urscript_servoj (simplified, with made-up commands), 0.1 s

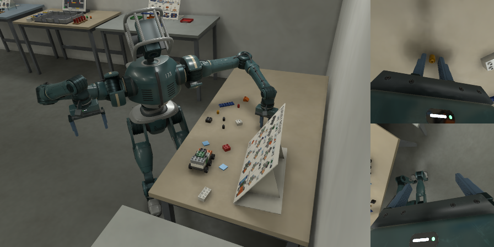R joints 140 69 -109 104 -66 112 -143, 370 -361 306, 0 0 -100, 0 -100 0, 110. L joints 88 94 -101 101 88 -77 -47, 341 520 20, 0 0 -100, -81 -58 0, 30. Torso joints 303. Base. Camera 1444 -289 996, -78 25 -58, 35 93 -7
right: servoj([2.4361, 1.2020, -1.9048, 1.8147, -1.1510, 1.9586, -2.4972])
right: rq_move(0)
left: servoj([1.5427, 1.6380, -1.7658, 1.7691, 1.5290, -1.3515, -0.8163])
left: rq_move(185)
set_torso([0.303])
set_base([0.000, 0.000, 0.0000])

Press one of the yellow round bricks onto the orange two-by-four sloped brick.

left: rq_move(254)
